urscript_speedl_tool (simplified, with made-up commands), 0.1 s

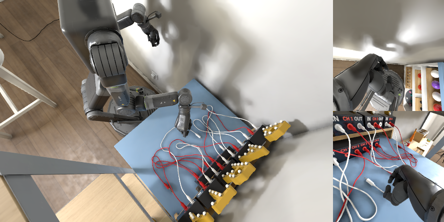R 153 914 224, 36 92 -16, -42 1 -91, 0, tips 18 36 104, 19 58 106, 7 43 72, -10 40 65, -21 39 58. L -38 830 744, 22 77 -60, -32 -53 -79, 8, tips 18 -31 106, 18 -63 108, 7 -44 74, -10 -41 66, -21 -39 60. Base. Camera 940, 3 94 35, 100 -3 0

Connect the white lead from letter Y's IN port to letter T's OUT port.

right: speedl(in_tool([0.003, -0.002, -0.005, 0.00, 0.00, 0.00]), a=5)
right: rq_move(236)
right: set_thumb([0.000, 0.000, 0.000])
right: set_index([0.000, 0.000, 0.000])
right: set_middle([0.000, 0.000, 0.000])
right: set_ring([0.000, 0.000, 0.000])
right: set_little([0.000, 0.000, 0.000])
left: speedl(in_tool([0.000, 0.000, 0.000, 0.00, 0.00, 0.00]), a=5)
left: rq_move(234)
left: set_thumb([0.000, 0.000, 0.000])
left: set_index([0.000, 0.000, 0.000])
left: set_middle([0.000, 0.000, 0.000])
left: set_ring([0.000, 0.000, 0.000])
left: set_little([0.000, 0.000, 0.000])
set_base([0.000, 0.000, 0.00])
